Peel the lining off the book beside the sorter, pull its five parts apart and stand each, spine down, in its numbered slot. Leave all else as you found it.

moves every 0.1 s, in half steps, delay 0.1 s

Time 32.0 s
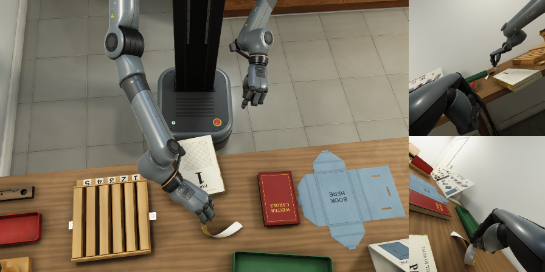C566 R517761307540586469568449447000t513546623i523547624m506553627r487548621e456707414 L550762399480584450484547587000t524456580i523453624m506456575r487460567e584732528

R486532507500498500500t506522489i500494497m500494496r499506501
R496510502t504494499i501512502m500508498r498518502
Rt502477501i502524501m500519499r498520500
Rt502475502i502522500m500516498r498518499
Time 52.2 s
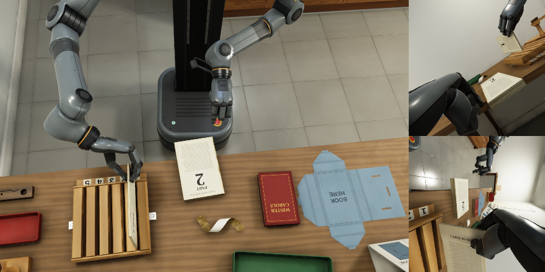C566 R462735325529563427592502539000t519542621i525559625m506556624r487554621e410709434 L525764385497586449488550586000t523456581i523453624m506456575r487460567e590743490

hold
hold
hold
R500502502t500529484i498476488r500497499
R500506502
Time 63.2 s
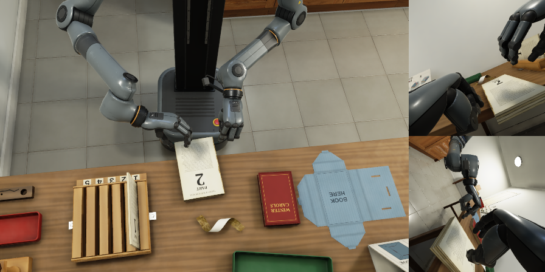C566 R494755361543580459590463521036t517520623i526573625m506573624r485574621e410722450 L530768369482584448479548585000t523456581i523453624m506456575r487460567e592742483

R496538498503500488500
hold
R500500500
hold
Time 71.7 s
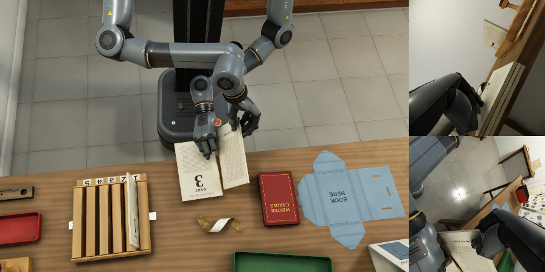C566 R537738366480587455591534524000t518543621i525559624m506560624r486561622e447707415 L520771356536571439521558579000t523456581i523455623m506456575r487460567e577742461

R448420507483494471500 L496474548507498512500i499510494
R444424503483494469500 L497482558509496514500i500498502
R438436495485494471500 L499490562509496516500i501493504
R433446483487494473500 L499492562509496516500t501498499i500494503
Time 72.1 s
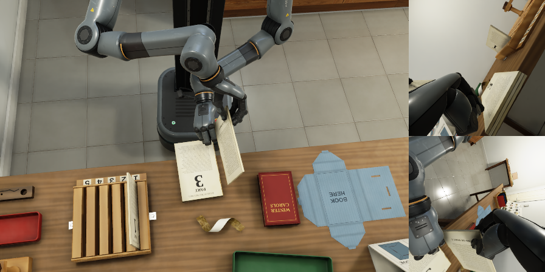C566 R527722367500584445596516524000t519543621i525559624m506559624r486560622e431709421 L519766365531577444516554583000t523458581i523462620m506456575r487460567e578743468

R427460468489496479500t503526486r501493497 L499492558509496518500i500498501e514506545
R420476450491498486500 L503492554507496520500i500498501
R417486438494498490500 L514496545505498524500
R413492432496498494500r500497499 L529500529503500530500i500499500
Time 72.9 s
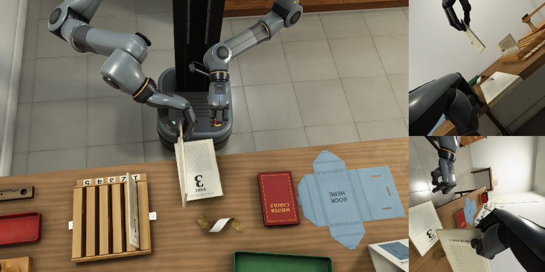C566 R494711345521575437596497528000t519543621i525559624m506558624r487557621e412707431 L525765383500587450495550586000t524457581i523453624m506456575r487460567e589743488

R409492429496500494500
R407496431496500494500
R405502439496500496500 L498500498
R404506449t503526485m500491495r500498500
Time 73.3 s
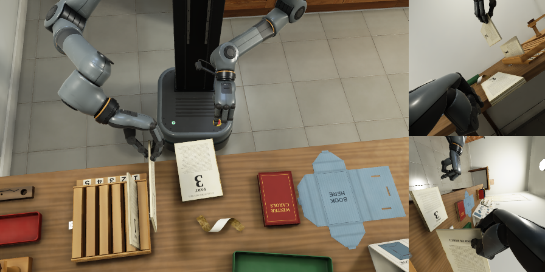C566 R475709330525572435595493529000t519543621i525559624m506558624r487557621e412704429 L527765384495586450491550586000t524457581i523453624m506456575r487460567e592742491

R410518460
R423534470
R449562481498500500500
R476590493494500500500
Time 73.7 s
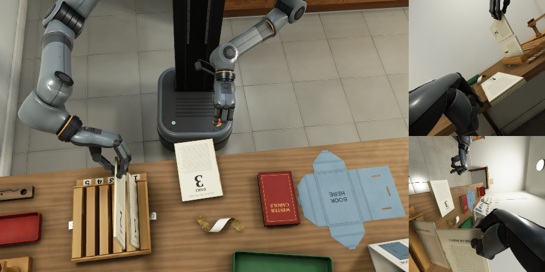C566 R456714321526571435595492529000t519543621i525559624m506559624r487557622e412701427 L527765384495586450491550586000t524457581i523453624m506456575r487460567e592742491

R494598502490500500500
R500584508486500499500
R502554508488500499500
R500524506
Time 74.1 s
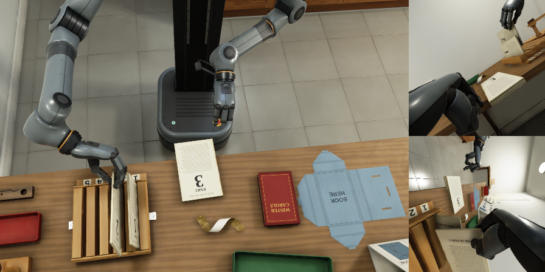C566 R453732320527567431595493530000t519543621i525559624m506559624r487557622e413709431 L527765383495586450491550586000t524457581i523453624m506456575r487460567e592742491

hold
hold
R502500502
R500500504
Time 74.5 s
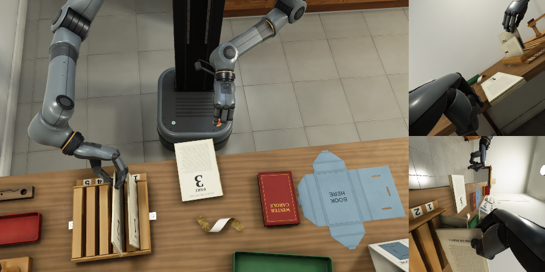C566 R453735321527565429595494530000t519543620i525559624m506559624r487557622e413711432 L527765383495586450491550586000t524457581i523453624m506456575r487460567e592742491

R500502506504500500500
R500502510508498500500
R500500510510498500500
R500502508508498502500
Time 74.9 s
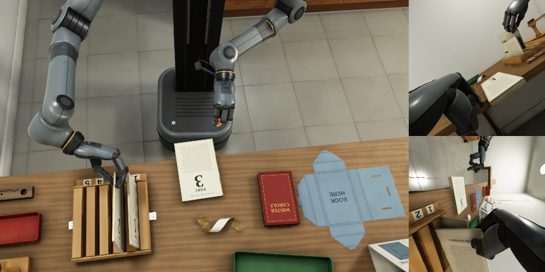C566 R453736322527567431595493530000t519543620i525559624m506559624r487557622e413710433 L526765384495586450491550586000t524457581i523453624m506456575r487460567e592742491

R500506506
R500508504
R500510502500500498500t503527485r500499500
R500510502
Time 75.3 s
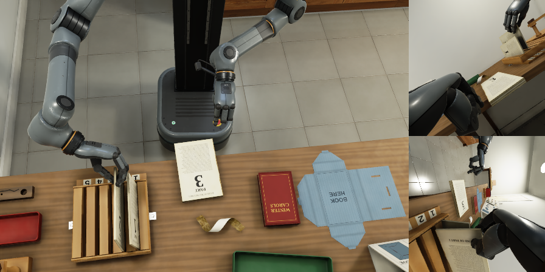C566 R452737324527570434595493531000t519543620i525559624m506559624r487557622e413710432 L527765383495586450491550586000t524457581i523453624m506456575r487460567e592742491

R500510502
R500510504
R500512504
R498512502
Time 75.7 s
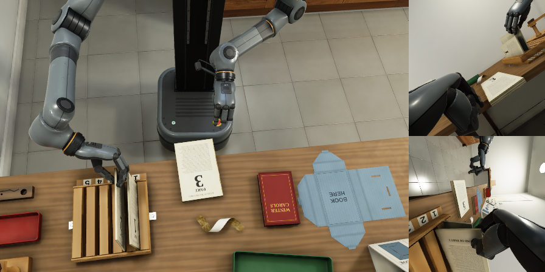C566 R452740324527570434595492531000t519543621i525559624m506559624r486558622e413711433 L527765383495586450491550586000t524457581i523453624m506456575r487460567e592742491

R498510500502500498500
R500510500
R500510502
R498510500502500500500
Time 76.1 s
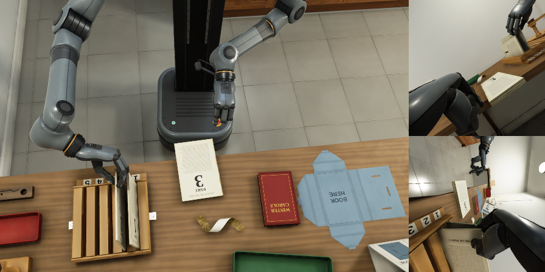C566 R452742324528571435595491531000t519543621i525559624m506559624r486558622e414711433 L526765383495586450491550586000t524457581i523453624m506456575r487460567e592742491

R498508498
R500508496504500500500
R500510496506500500500
R498508494504500498500
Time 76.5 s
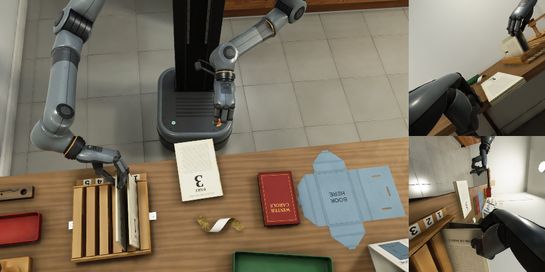C566 R452745324528572437595490531000t519543621i525559624m506559624r486558622e415711432 L526765384495586450491550586000t524457581i523453624m506456575r487460567e592742491

R500508494504500498500
R500510496506500500500
R500510496
R500510496502500500500
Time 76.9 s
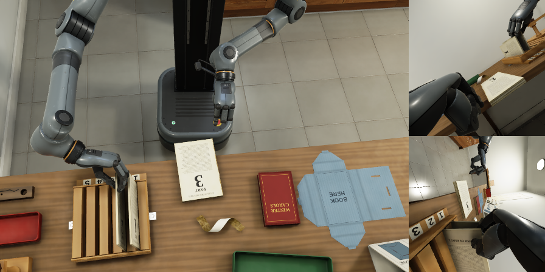C566 R452747323529575440595488530000t519543621i525559624m506559624r486558622e417710429 L526765383495586450491550586000t524457581i523453624m506456575r487460567e592742491

R498510500
R498512502
R500500500
R500498500t503527484i498478489m500490494r500499501
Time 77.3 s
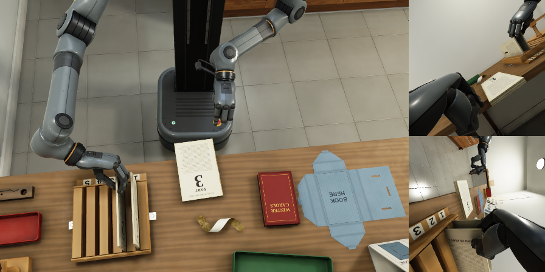C566 R452748322529575440595488530000t518543620i525559624m506559624r486558622e418709428 L527765384495586450491550586000t524457581i523453624m506456575r487460567e592742491

hold
hold
R500500502r500503501
hold
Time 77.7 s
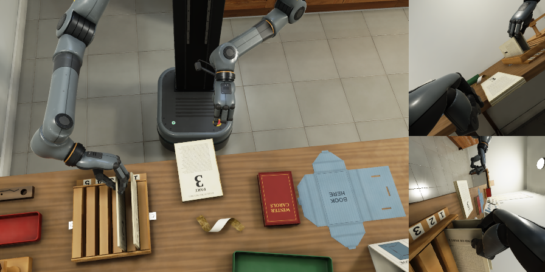C566 R452748322529575441595488530000t518544620i525559624m506559624r486559623e418709428 L527765383495586450491550586000t524457581i523453624m506456575r487460567e592742491

Rt502521489i499483492m500492496r500502500
R498500500t501507497i500494498m500497499r500499500 L502502492500500502500
Rt500499500i500501500m500501500 L505504484500500504500
R498500500t500498500r500499500 L507504478500500508500
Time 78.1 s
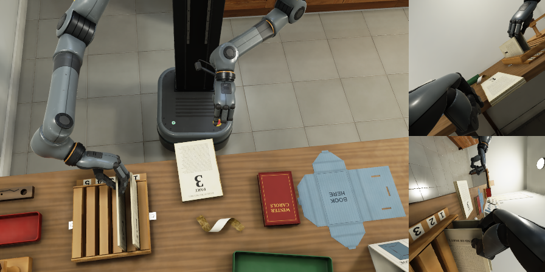C566 R452748322529575441595488530000t518544620i525560624m506560624r486561624e418709428 L527765383495586450491550586000t524457581i523453624m506456575r487460567e592742490

R498500500t500498500i500501500m500502500r500501499 L509506474500500508500
R498494500t500498500i500502500m500502500r500503499 L511508473500500508500
R498484500t500497500i500503500m500503500r500504500 L511508471500500510500
R498462502t499487502i501509500m500509500r499508499 L509506472500500510500
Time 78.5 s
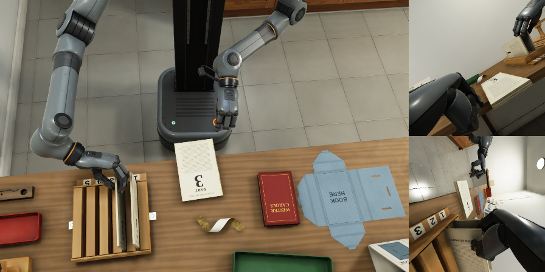C566 R451747322529575441595488530005t519540621i525562624m506562624r486561623e418709428 L528767378490586449488549586000t524457581i523453624m506456575r487460567e592742488

R504442506t499483502i501511500m500511500r499513499 L509506472500500510500
R527440523502500498500t499485502i501507500m500508500r499511498 L509506472500500508500
R552452541506502498500t499490501i500503500r499506499 L509506472500500508500
R558474547506502498500r500501499 L509504480500500506500e505498486
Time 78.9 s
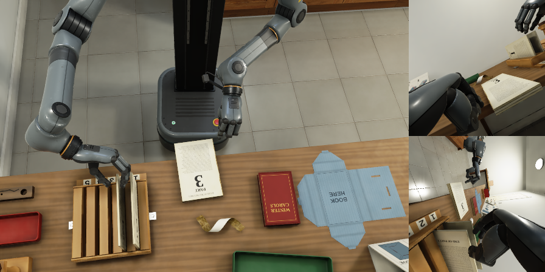C566 R453737324529575441595487530030t517526623i526573624m506572624r485573622e415708430 L530768371484585449485549586000t524457581i523453624m506456575r487460567e592742485

R552490541504502498500 L507502488498500504500e506498490
R546500538504502496500 L504502492
R544502536506500496500 L502502492500500502500
R544506536506500496500
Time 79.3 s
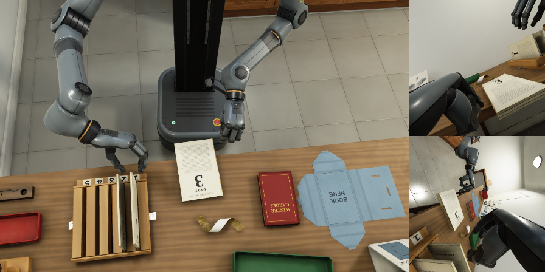C566 R465734333528577443595485527035t517521623i526573624m506573624r485574621e412713436 L532769368481584449483549586000t524457581i523453624m506456575r487460567e593742483

R544510536506502498500
R544514538506502498500
R544514536506502496500
R544516536506502496500e497512518
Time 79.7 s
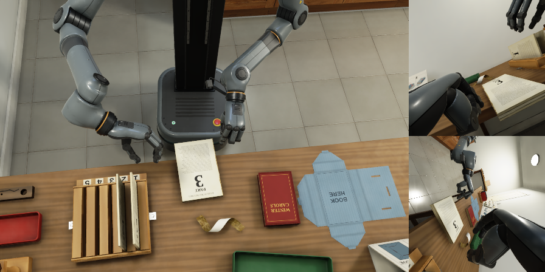C566 R474736341529579447595483526035t517521623i526573624m506573624r485574621e411716440 L532769367481584449483549586000t524457581i523453624m506456575r487460567e593742483

R542514536506502496500
R542514536506504498500
R546516540508504496500
R558526549510502494500
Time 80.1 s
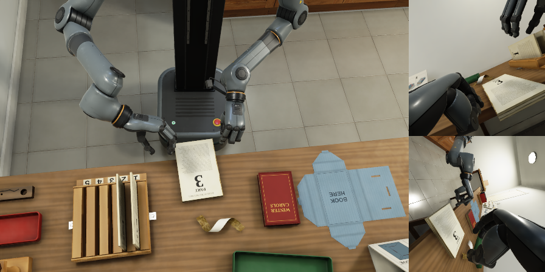C566 R483739349529581450595480522035t517521623i526573624m506573624r485574621e411719444 L532769367481584449483549586000t524457581i523453624m506456575r487460567e593742483

R563540553510502490500 L500500500
R542568538509502482500
R515590519507502474500
R496592506507502472500
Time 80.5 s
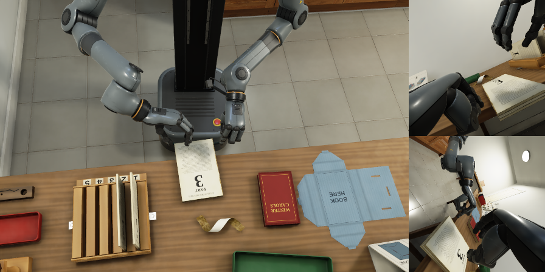C566 R495748359535582455594471519035t517521623i526573624m506573624r485574621e414726450 L532769368481584449483549586000t524457581i523453624m506456575r487460567e593742483

R492574500505500478500
R494544498503500488500
R498516500500500496500
hold
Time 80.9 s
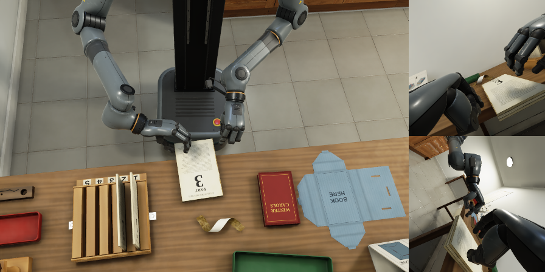C566 R495763360547578458588456517035t517521623i526573624m506573624r485574621e419731455 L532769367481584449483548586000t524457581i523453624m506456575r487460567e593742483

hold
R496510498502502496500 L492514496500502500500
R494522496502504494500 L487526489500504500500
R498530498 L486528491500504500500
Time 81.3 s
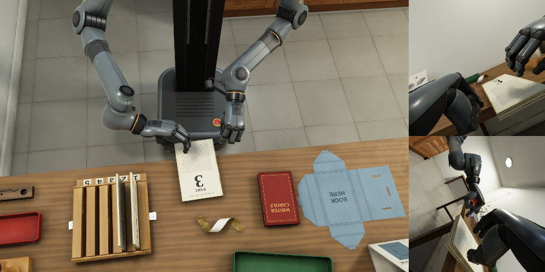C566 R494764360548577458588454516035t517521623i526573624m506573624r485574621e419732455 L531770367480584449483548586000t524457581i523453624m506456575r487460567e592742483

R502528500 L492524496
R504518502 L494516500
R506508502 L494508500
R508504500 L492504500
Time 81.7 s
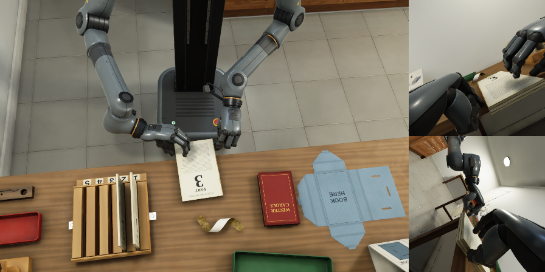C566 R494770360549577458587453515035t517521623i526573624m506573624r485574621e421733456 L529775366480584449485548586000t524457581i523453624m506456575r487460567e590743482

R510502500 L492500498
R510500500
R508498502 L498500500
R506496502500500498500 Li500498501
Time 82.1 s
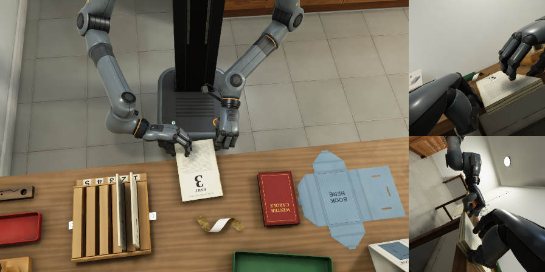C566 R496770360548577458587453515037t516519623i526573624m506573624r485574621e422734456 L528776365480584449485548586000t523457581i523454623m506456575r487460567e589743481

R504494502t501502500
R504486500500500494500t501504500
R504478500500500492500 Li500499500
R504470500502500490500t501506500
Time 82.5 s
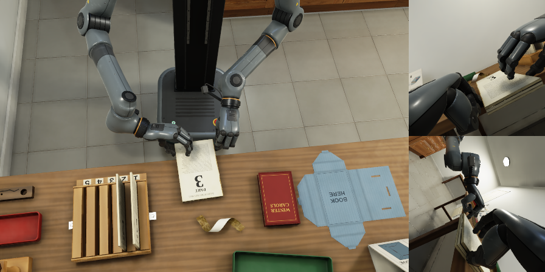C566 R497769360550576457586452515040t516516623i526573624m506573624r485574621e422734456 L528776366480584449485549586000t524456581i524452624m506456575r487460567e589743481

R506466502502500490500t501507500
R510464502503498488500t502508500
R514462503503498486500
R518458503503500486500t502508500 Li500498501
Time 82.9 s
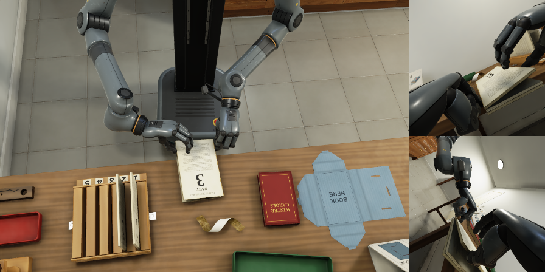C566 R497762360555573458583446514039t516517624i526573624m506573624r485574621e421734456 L528776365480584449485549586000t524457581i523453624m506456575r487460567e589743481

R522460505503500486500t502508499
R524462505503498484500t502509499
R526468505503498484500t503509499 Li500499500
R528474505503500486500
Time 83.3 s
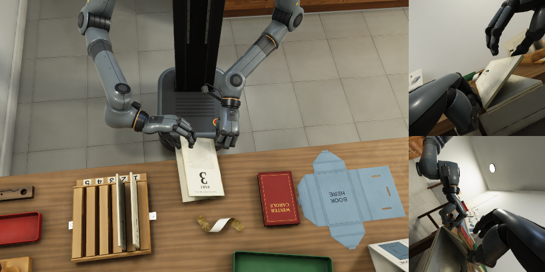C566 R500753360561568459577438513037t515519624i526573624m506573624r485574621e422734457 L528776366480584449485548586000t524456581i524452624m506456575r487460567e589743481

R530480505502500490500i500498500m500498500r500497500
R538496508500498504500t503504500i500499500m500499500r501494500 L498494506
R540510506497498516500t501505499i500497500m500498500 L503492512i500498501
R528510505495498520500t500505499i500496500m500498500r500495500 L505494516500500498500
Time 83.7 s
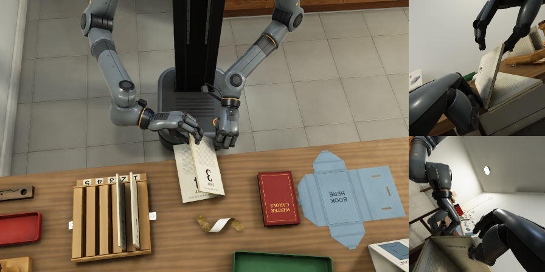C566 R506749362564566460575435513029t518526623i526572624m506572624r485571621e424735456 L528776366480584449485548586000t524457581i523453624m506456575r487460567e589743482

R516506503493496520500t500506499i500495500m500497500 L505494520500500496500i500499500
R510506502491494518500t500506499i500495499m500497500r500497500 L503494522500500496500i500501500
R510506500491494518500t500507499i500496499m500497500 L501492522500500494500
R514502503495496518500t500507498i500496499m500497499r500497500 L497486530501500488500e509496512
